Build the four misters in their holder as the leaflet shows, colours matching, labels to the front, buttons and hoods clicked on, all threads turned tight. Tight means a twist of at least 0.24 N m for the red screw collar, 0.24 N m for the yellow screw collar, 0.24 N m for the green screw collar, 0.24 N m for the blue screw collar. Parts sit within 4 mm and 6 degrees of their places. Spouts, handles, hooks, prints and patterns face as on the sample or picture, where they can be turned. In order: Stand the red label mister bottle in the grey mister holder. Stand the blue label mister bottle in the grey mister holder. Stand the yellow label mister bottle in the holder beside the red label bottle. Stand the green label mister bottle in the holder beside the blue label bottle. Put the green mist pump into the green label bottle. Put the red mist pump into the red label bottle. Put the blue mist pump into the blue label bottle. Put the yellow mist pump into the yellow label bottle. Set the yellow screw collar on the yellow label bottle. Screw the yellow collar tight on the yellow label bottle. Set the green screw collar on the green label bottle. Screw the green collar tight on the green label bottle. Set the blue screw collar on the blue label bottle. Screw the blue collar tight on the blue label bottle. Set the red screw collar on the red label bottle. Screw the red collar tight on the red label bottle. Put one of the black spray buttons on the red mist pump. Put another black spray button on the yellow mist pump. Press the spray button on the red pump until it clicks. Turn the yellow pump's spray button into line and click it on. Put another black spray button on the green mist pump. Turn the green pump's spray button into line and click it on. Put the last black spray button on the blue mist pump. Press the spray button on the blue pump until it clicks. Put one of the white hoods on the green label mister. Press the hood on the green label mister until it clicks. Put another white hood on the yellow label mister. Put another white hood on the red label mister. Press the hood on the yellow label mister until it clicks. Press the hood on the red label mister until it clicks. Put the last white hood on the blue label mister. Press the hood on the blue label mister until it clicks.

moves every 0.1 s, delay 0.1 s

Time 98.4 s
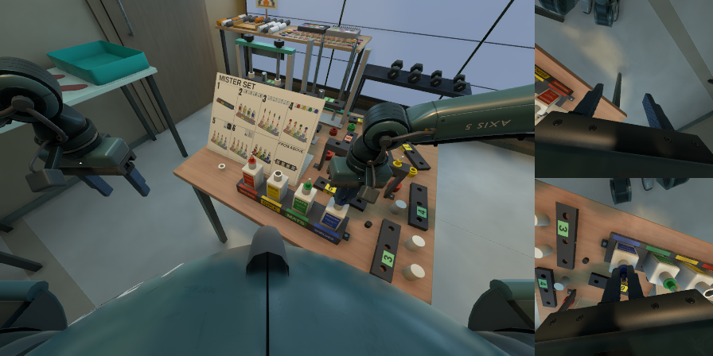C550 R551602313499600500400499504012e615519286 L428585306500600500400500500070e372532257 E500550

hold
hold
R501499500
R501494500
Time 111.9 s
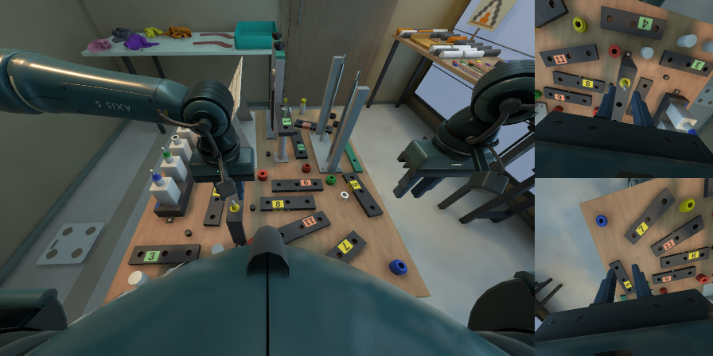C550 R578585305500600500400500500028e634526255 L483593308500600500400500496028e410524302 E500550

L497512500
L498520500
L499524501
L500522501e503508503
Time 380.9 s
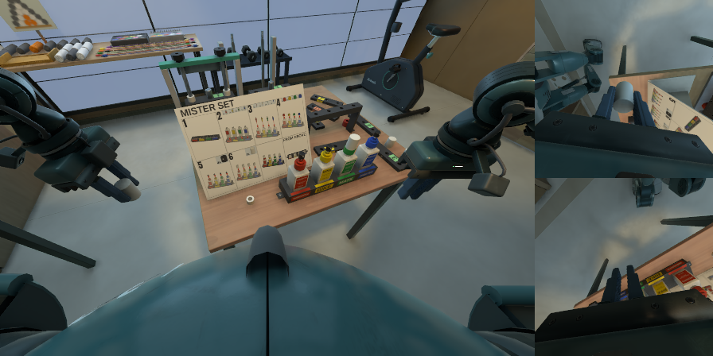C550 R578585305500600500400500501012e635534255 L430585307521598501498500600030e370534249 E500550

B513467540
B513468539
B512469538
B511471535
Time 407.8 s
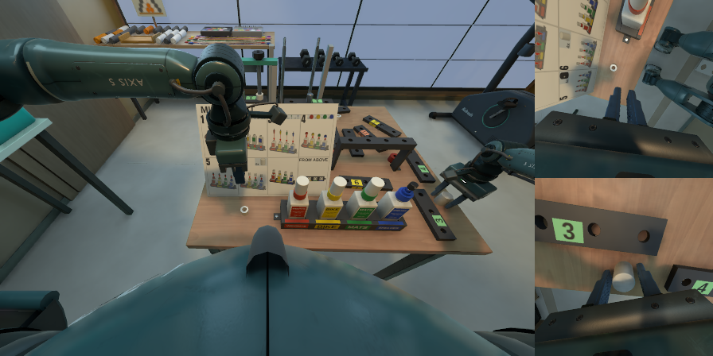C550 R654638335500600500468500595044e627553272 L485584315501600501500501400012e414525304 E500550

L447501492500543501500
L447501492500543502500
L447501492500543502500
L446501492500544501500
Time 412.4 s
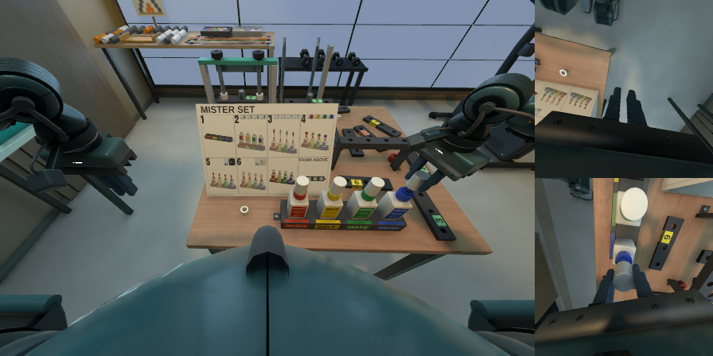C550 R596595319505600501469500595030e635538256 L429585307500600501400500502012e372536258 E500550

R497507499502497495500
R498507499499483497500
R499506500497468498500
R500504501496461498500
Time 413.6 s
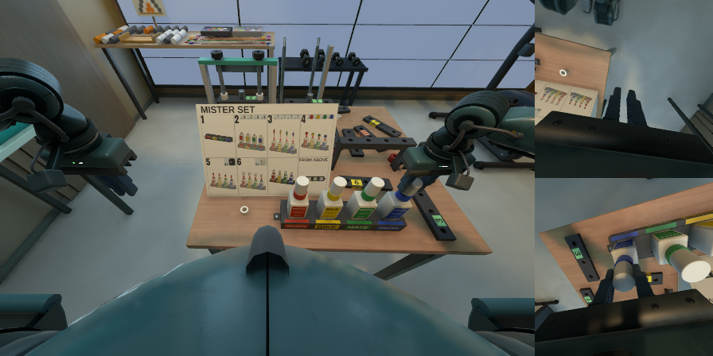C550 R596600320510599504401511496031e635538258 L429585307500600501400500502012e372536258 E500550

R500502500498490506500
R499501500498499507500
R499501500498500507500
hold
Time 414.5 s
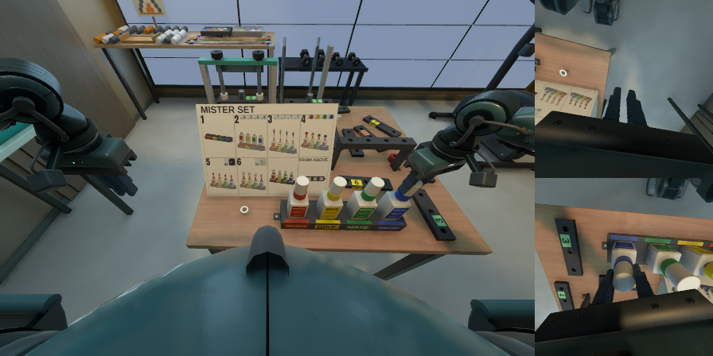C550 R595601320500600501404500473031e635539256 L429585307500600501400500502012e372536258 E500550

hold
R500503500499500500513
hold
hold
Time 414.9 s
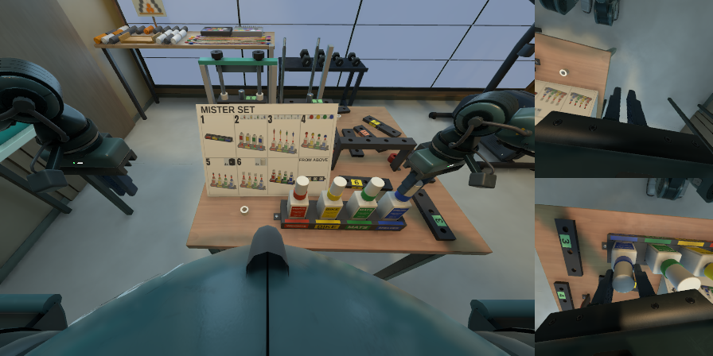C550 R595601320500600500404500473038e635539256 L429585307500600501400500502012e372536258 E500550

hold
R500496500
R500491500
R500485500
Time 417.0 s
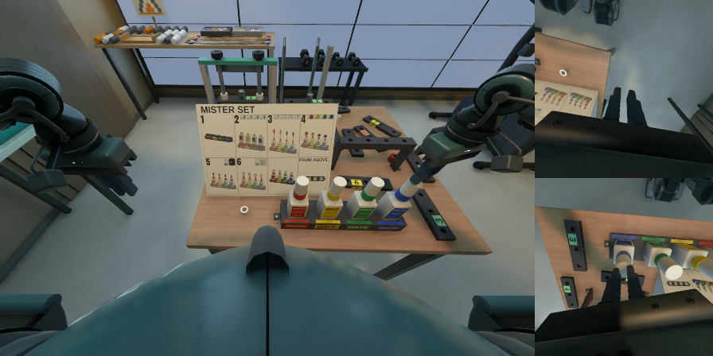C550 R595591319500600500404500473012e635537256 L429585307500600501400500502012e372536258 E500550

R500506500
hold
hold
hold
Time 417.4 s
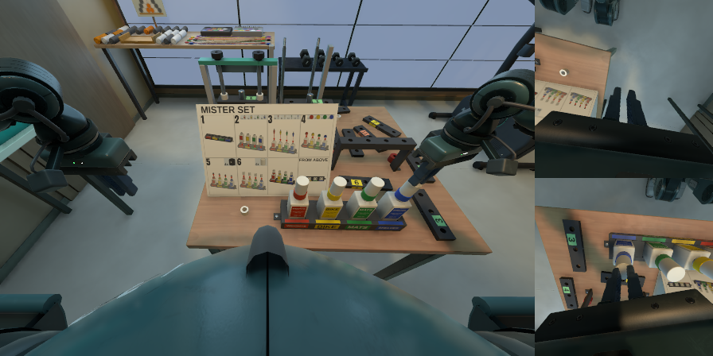C550 R596592319500600500404500473012e635538256 L429585307500600501400500502012e372536258 E500550

hold
R500508500
R500512500
R500516500
R501520500
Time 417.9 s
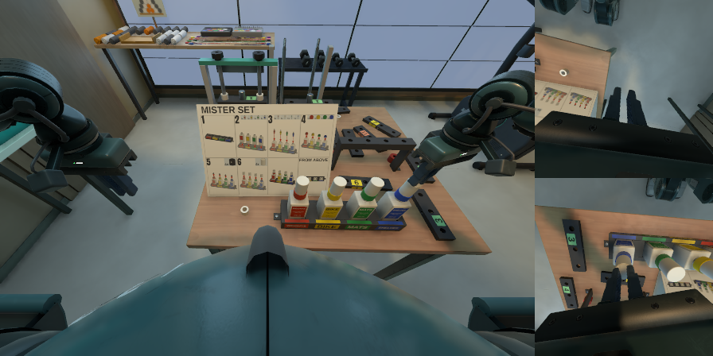C550 R596593320500600501404500473012e636538256 L429586307500600501400500502012e372536258 E500550

L501500502499500500500
hold
L502500502
hold
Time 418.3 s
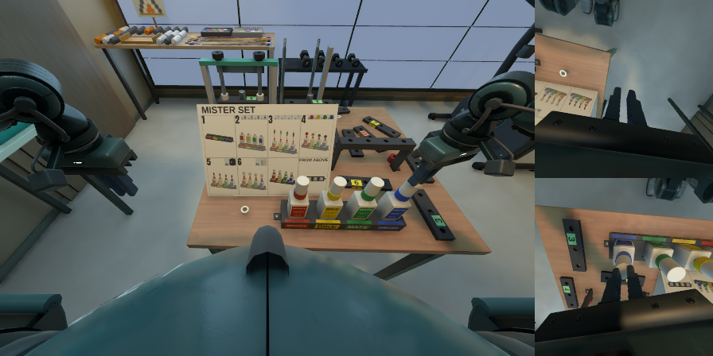C550 R596593320500600501404501473012e636538256 L429586307500600501400500502012e372536259 E500550

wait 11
R500514500
R500509500
R500502500
R500497500500500501532
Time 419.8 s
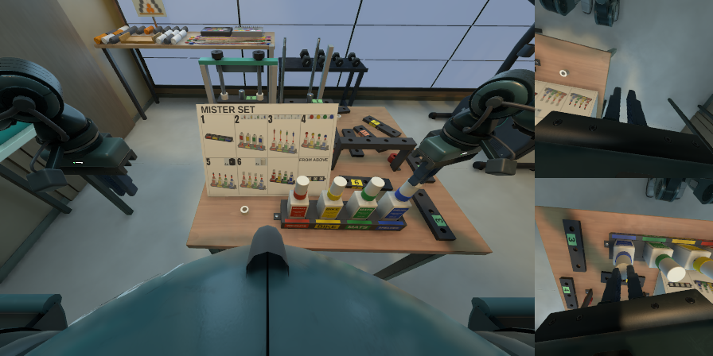C550 R596592320500600500404500473012e635538256 L429585307500600500400500502012e372536258 E500550

R500496501
hold
hold
R500500500
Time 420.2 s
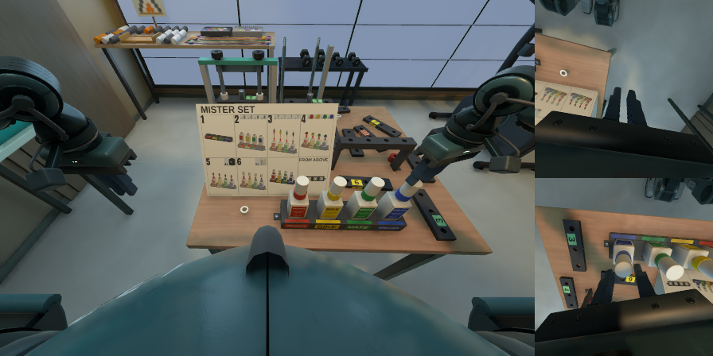C550 R595591320499600500404499473039e635538256 L429585307500600500400500502012e372536258 E500550

hold
R500501500
R500505500
R500510499
R500516499
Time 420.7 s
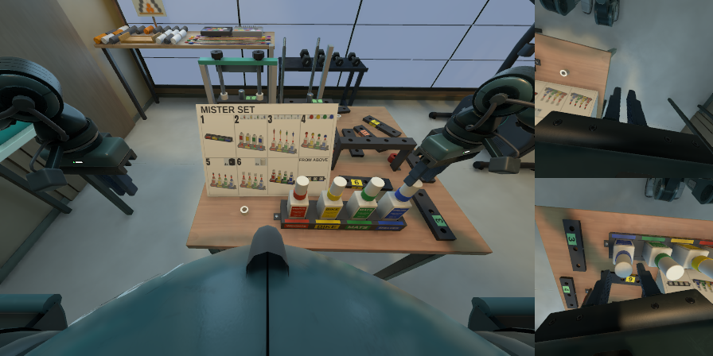C550 R595592320499600500404500473044e635538255 L429585307500600500400500502012e372536258 E500550

R500519500
R500517500
R500513500
R500507500
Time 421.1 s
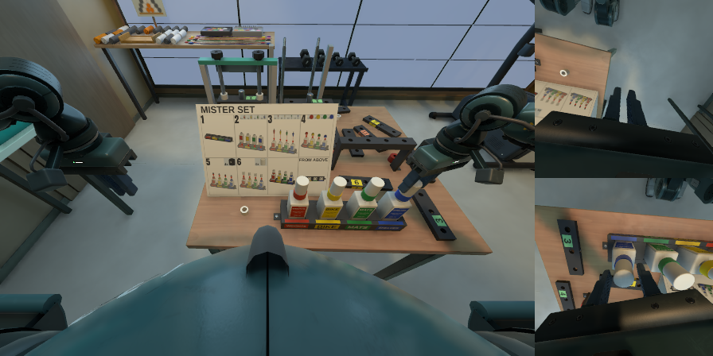C550 R595599319499600500404499473044e635539255 L429585307500600500400500502012e372536258 E500550

hold
hold
R500500500500500500484
hold
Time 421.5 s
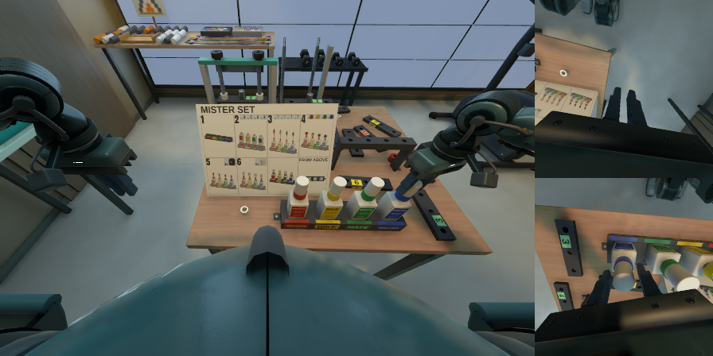C550 R595600319499600500404499473044e635539256 L429585307500600500400500502012e372536258 E500550

hold
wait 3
R500499500
R500497500
hold
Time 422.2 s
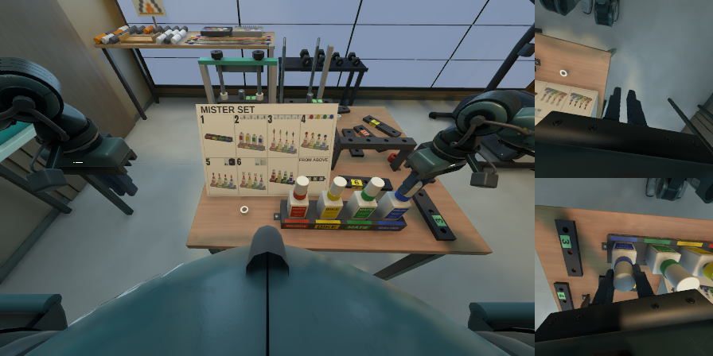C550 R595600319499600500404499473032e635539256 L429585307500600500400500502012e372536258 E500550

hold
hold
R500501500
R500503500
R500503500
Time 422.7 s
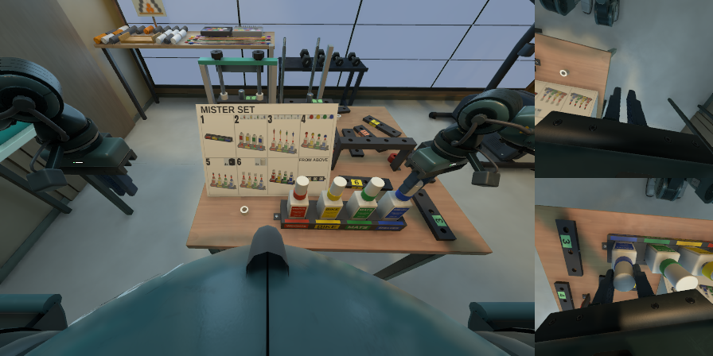C550 R595600319499600500404499473032e635539255 L429585307500600500400500502012e372536258 E500550

R500501500500500500512
hold
hold
hold
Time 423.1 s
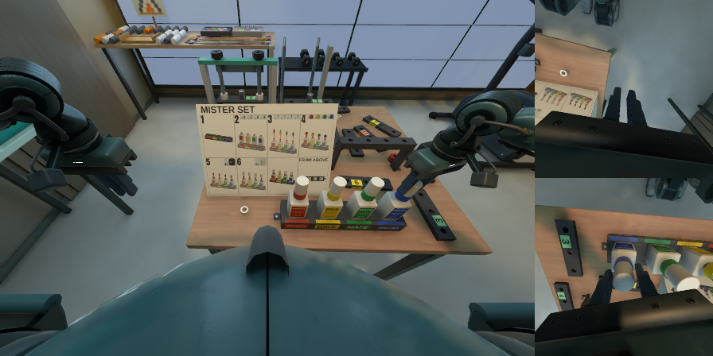C550 R596600319499600500404499473043e635539256 L429585307500600500400500502012e372536258 E500550

hold
hold
R500495500 L500500500500500500540
R500488500 L500500500500500500540
R499476499500501500500 L500500500500500500540
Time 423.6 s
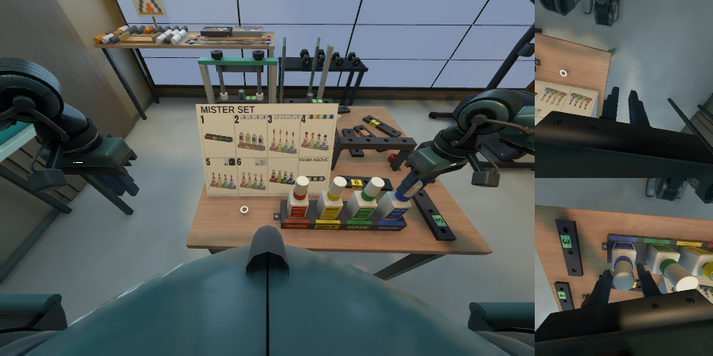C550 R595599319499600500404499473044e635539255 L429585307500600500400500502023e372536258 E500550

R497467497500502500500e500491498 L500500500500500500533
R489462490500505500500
R480464483500508500500
R471474475499511500500
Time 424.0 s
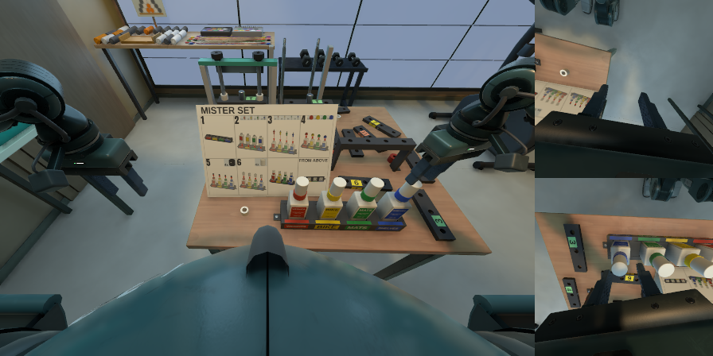C550 R592586317499600501402499478044e635537255 L429586307500600500400500502059e372536258 E500550

R467486472499514500500
R472501476499513500500
R481511484500511500500
R490515492500507501500
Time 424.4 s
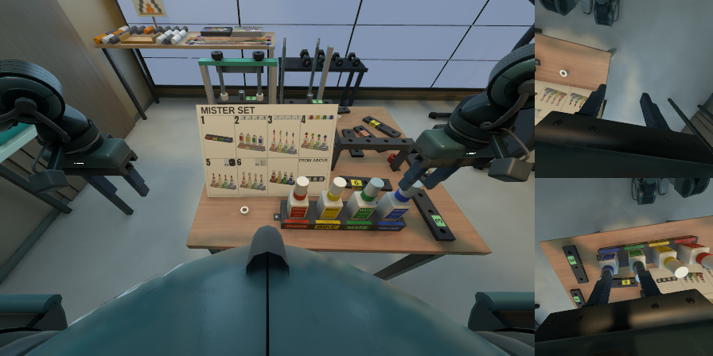C550 R581582307500600500400500496044e635535256 L429586307500600500400500502060e372536258 E500550

R496513497500504501500
hold
R500503500
hold
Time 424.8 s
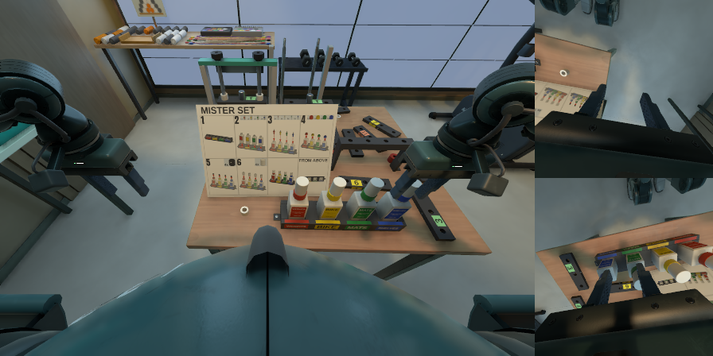C550 R579586305499600501400499501044e635536255 L429586307500600500400500502060e372536258 E500550

hold
hold
hold
hold
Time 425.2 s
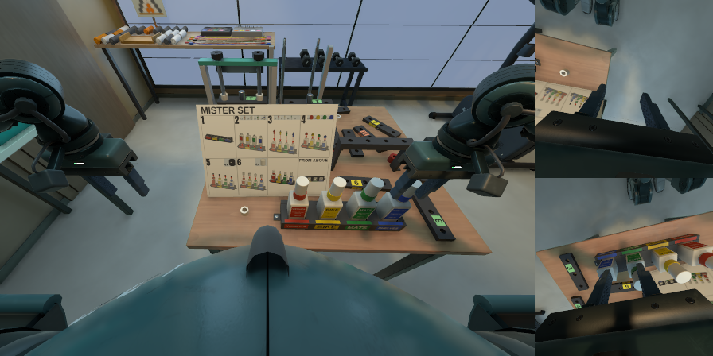C550 R579586305499600501400499501044e635537255 L429586307500600500400500502060e372536258 E500550

hold
hold
hold
hold
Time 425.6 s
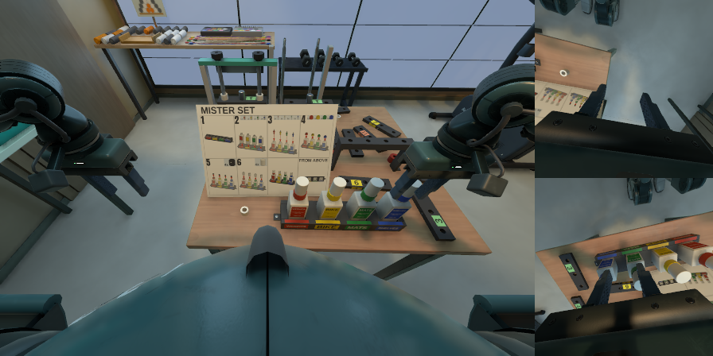C550 R579586305499600501400499501044e635537255 L429586307500600500400500502060e372536258 E500550

done
